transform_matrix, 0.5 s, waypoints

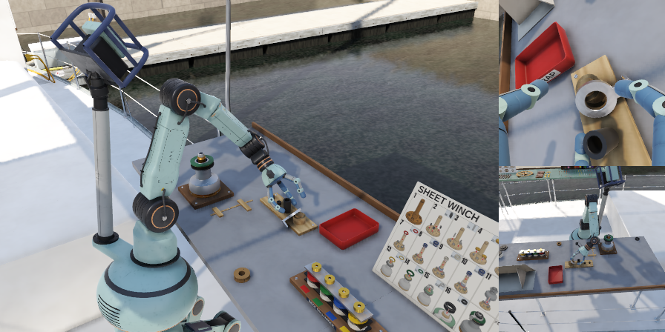R 328 -292 74, -8 -75 -65, -22 65 -73, 84, tips 0 -50 147, 43 25 147, -43 25 146. Base. Camera -743 -1010 941, 67 56 -49, 62 -78 -5
matrix: -0.972 -0.220 -0.078 0.328 -0.087 0.651 -0.754 -0.292 0.217 -0.726 -0.652 0.074; gripper: 0.084; thumb: 0.000 -0.050 0.147; index: 0.043 0.025 0.147; middle: -0.043 0.025 0.146
base: 0.000 0.000 0.000

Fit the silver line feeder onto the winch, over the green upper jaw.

matrix: -0.969 -0.223 -0.104 0.323 -0.079 0.683 -0.726 -0.312 0.233 -0.696 -0.679 0.054; thumb: 0.000 -0.050 0.146
